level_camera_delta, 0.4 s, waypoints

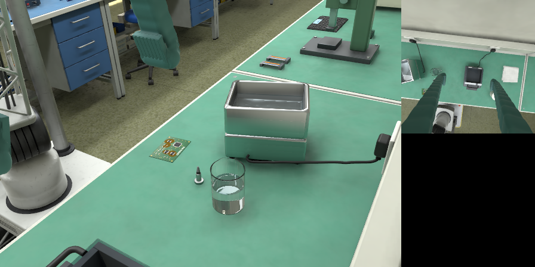R -114 158 317, 0 100 0, -54 0 -84, 190. Camera 566, -3 55 84, 100 6 0

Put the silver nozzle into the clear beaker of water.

R515550570500518500449
